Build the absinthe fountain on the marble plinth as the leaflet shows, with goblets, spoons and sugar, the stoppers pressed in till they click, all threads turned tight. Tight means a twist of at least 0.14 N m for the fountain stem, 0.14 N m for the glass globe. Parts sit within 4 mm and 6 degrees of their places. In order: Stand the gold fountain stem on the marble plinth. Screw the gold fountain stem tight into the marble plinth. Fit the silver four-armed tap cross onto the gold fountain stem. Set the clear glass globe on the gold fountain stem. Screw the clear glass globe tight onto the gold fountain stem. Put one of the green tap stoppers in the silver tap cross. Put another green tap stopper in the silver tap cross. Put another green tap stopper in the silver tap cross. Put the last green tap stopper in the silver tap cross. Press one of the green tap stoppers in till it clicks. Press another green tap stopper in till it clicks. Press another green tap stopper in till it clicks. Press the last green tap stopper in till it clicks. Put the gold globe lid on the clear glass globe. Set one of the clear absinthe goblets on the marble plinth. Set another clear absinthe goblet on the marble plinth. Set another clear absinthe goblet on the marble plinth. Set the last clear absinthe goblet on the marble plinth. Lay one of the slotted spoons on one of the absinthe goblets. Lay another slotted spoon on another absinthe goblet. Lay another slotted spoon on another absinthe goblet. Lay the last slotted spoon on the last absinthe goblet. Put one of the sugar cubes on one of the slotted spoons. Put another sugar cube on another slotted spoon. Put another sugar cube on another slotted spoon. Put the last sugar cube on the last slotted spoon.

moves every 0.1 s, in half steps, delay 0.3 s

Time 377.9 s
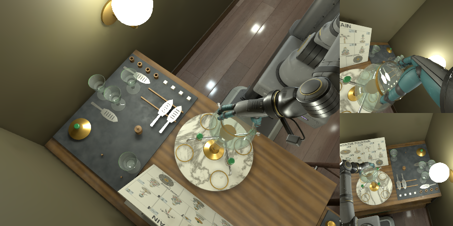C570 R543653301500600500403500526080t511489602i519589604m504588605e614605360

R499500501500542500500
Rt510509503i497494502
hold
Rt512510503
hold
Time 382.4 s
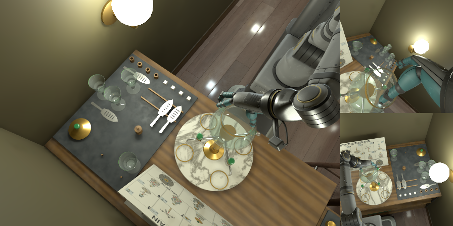C570 R538645305500600500421500561080t512489603i520589604m505590605e605607354

B501438499
B500434499
B500433499
B500433499
R499500499 B501435499
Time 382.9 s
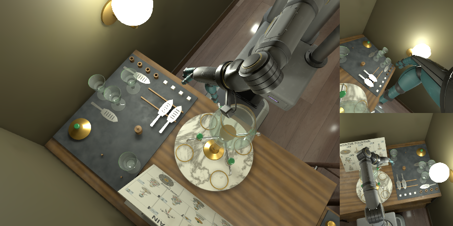C570 R514645322500600500421500561080t512489603i520589604m505590605e583607371

B501438499
B500443499
B500450499
B500459499
B500468500
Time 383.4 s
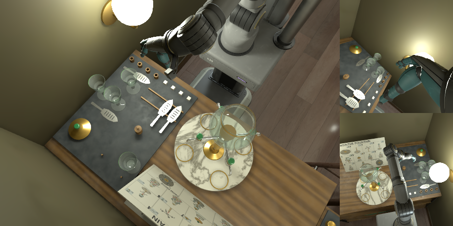C570 R485645344500600500421500561080t512489603i520589604m505590605e554607392

B500478500
B500489500
hold
hold
hold
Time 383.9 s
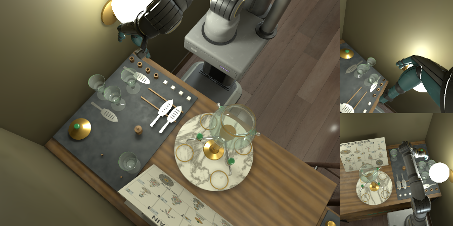C570 R470645355500600500421500562080t512489603i520589604m505590605e538607405

hold
hold
R500504500
R500518500e500518500
R499536499e500536500
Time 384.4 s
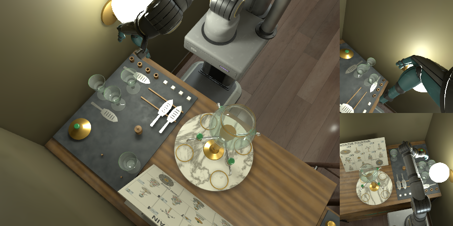C570 R471645355500600500421500562080t512489603i520589604m505590605e537607405

R497554500e500550500
R497564500e500554500
R499564501e501554501
R499558501e500554500
R500554500e500554500
